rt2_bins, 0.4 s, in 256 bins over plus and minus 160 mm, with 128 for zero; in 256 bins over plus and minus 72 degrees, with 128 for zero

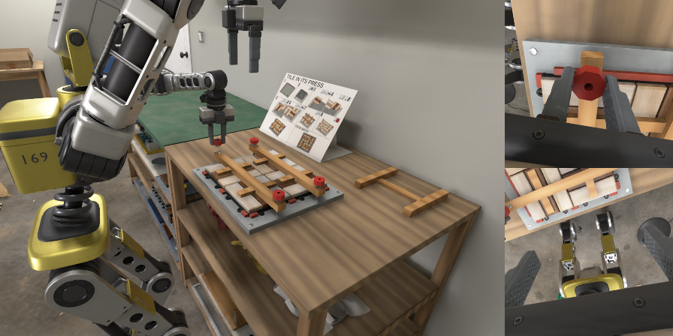R 394 -87 1258, 0 0 -100, 0 -100 0, 110. L 406 163 962, 0 0 -100, 100 -4 0, 31. Base. Camera 93 -768 1364, 39 80 -46, 90 -43 2

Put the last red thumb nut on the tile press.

0 128 128 128 128 128 128 0 130 125 124 128 128 127 205 128 128 128
